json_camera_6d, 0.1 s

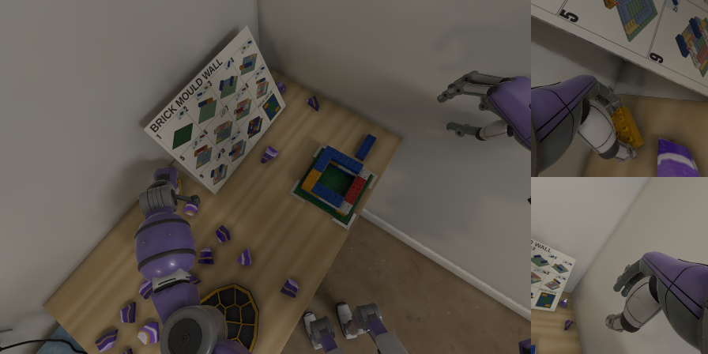R 330 -116 432, -23 -20 95, -36 -89 -27, 39, tips 15 20 124, 24 74 125, 6 74 126, -10 40 66. L -292 36 785, -18 39 90, 23 91 -35, 57, tips 15 -8 125, 24 -80 125, 7 -80 125, -10 -40 60. Base. Camera 769, -2 -35 -94
{"right": {"position": [0.330, -0.116, 0.432], "rotation": [-0.903, 0.409, -0.131, -0.364, -0.890, -0.274], "gripper": 0.039, "thumb": [0.015, 0.020, 0.124], "index": [0.024, 0.074, 0.125], "middle": [0.006, 0.074, 0.126], "ring": [-0.010, 0.040, 0.066]}, "left": {"position": [-0.292, 0.036, 0.785], "rotation": [0.958, -0.142, 0.250, 0.226, 0.910, -0.349], "gripper": 0.057, "thumb": [0.015, -0.008, 0.125], "index": [0.024, -0.080, 0.125], "middle": [0.007, -0.080, 0.125], "ring": [-0.010, -0.040, 0.060]}, "base": [0.000, 0.000, 0.000]}

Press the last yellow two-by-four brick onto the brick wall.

{"right": {"position": [0.330, -0.116, 0.431], "rotation": [-0.903, 0.409, -0.131, -0.364, -0.890, -0.274], "gripper": 0.039, "thumb": [0.015, 0.020, 0.124], "index": [0.023, 0.075, 0.125], "middle": [0.006, 0.074, 0.126], "ring": [-0.010, 0.040, 0.066]}, "left": {"position": [-0.282, 0.038, 0.756], "rotation": [0.958, -0.144, 0.249, 0.227, 0.910, -0.347], "gripper": 0.043, "thumb": [0.017, -0.047, 0.116], "index": [0.022, -0.060, 0.122], "middle": [0.006, -0.061, 0.120], "ring": [-0.010, -0.042, 0.057]}, "base": [0.000, 0.000, 0.000]}
